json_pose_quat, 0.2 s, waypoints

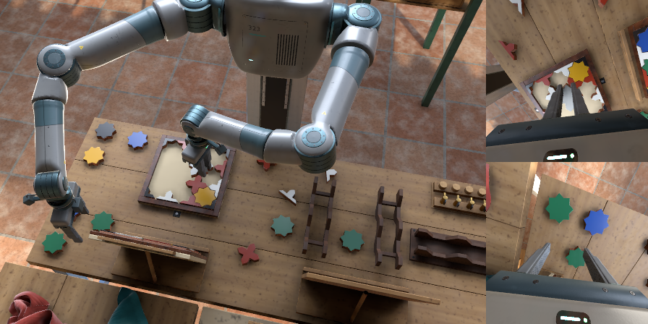R 652 -516 76, -1 1 -100, -99 -14 1, 85. L 419 -170 127, -1 1 -100, 94 -35 -1, 21. Base. Camera 1169 98 1429, -52 -10 -85, -17 98 -1
{"right": {"position": [0.652, -0.516, 0.076], "rotation": [0.001, -0.756, 0.654, 0.005], "gripper": 0.085}, "left": {"position": [0.419, -0.170, 0.127], "rotation": [0.006, -0.821, -0.570, 0.000], "gripper": 0.021}, "base": [0.000, 0.000, 0.000]}

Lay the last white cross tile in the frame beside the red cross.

{"right": {"position": [0.692, -0.591, 0.070], "rotation": [-0.002, -0.686, 0.728, 0.000]}, "left": {"position": [0.422, -0.259, 0.089], "rotation": [0.003, -0.752, -0.660, -0.001], "gripper": 0.011}, "base": [0.000, 0.000, 0.001]}
